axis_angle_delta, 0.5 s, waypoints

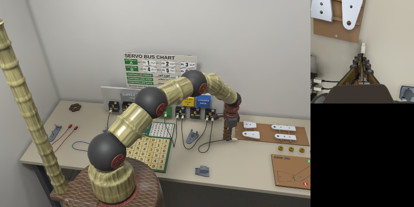R 680 -389 38, 0 0 -100, -94 -34 0, 2. Base. Camera -543 -373 1264, 74 24 -63, 27 -96 -5

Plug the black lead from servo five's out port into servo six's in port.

position: -0.3 1.2 -2.0; rotation: 0.58 0.82 -0.03 0.3; gripper: 0.0
base: 0.0 0.0 0.0
